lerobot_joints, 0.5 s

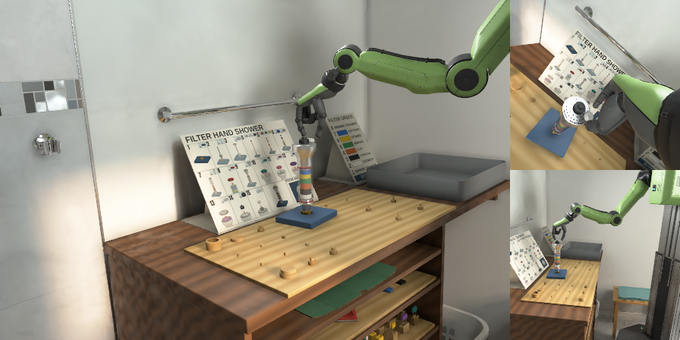R joints 28 13 79 -70 19, 638 -288 258, 3 -1 -100, 93 -35 3, 18, tips 15 24 124, 15 69 125, 7 44 74, -10 41 66. Torso joints 929. Base. Camera 414 963 427, 29 -93 -21, -96 -29 -6
{"j1.pos": 27.8, "j2.pos": 12.9, "j3.pos": 79.4, "j4.pos": -70.4, "j5.pos": 18.6, "grip.pos": 19, "thumb_x.pos": 14.9, "thumb_y.pos": 23.7, "thumb_z.pos": 124.3, "index_x.pos": 14.9, "index_y.pos": 69.4, "index_z.pos": 125.4, "middle_x.pos": 6.7, "middle_y.pos": 43.8, "middle_z.pos": 74.0, "ring_x.pos": -9.9, "ring_y.pos": 40.5, "ring_z.pos": 65.8, "t1.pos": 928.6, "forward.pos": 0.0, "left.pos": 0.0, "turn_left.pos": 0.0}

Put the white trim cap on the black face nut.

{"j1.pos": 27.3, "j2.pos": 12.7, "j3.pos": 77.1, "j4.pos": -67.7, "j5.pos": 18.7, "grip.pos": 19, "thumb_x.pos": 14.9, "thumb_y.pos": 23.7, "thumb_z.pos": 124.3, "index_x.pos": 14.5, "index_y.pos": 70.1, "index_z.pos": 125.6, "middle_x.pos": 6.7, "middle_y.pos": 43.8, "middle_z.pos": 74.1, "ring_x.pos": -9.9, "ring_y.pos": 40.5, "ring_z.pos": 65.3, "t1.pos": 928.6, "forward.pos": 0.0, "left.pos": 0.0, "turn_left.pos": 0.0}
